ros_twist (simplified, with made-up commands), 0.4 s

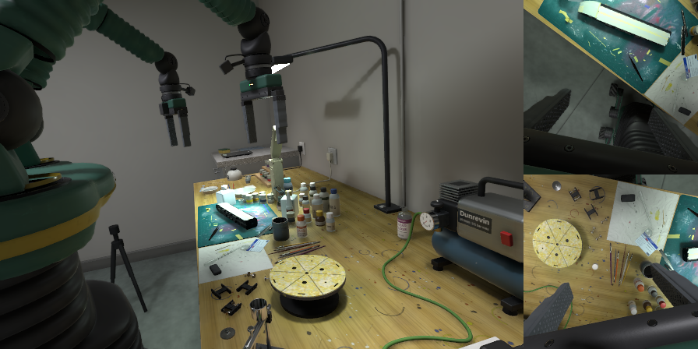R 547 -116 1097, 0 0 -100, 0 100 0, 110. L 480 289 1090, 0 0 -100, 0 -100 0, 110. Base. Camera 112 -694 1162, 56 80 -21, 80 -59 -11

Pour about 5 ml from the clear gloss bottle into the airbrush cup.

right_twist: {linear: {x: 0.000, y: 0.005, z: 0.001}, angular: {x: -0.01, y: 0.00, z: 0.00}}
right_gripper: {position: 0.110}
left_twist: {linear: {x: 0.000, y: 0.005, z: -0.001}, angular: {x: -0.01, y: 0.00, z: 0.00}}
left_gripper: {position: 0.110}
cmd_vel: {linear: {x: 0.148, y: 0.206}, angular: {z: 0.202}}
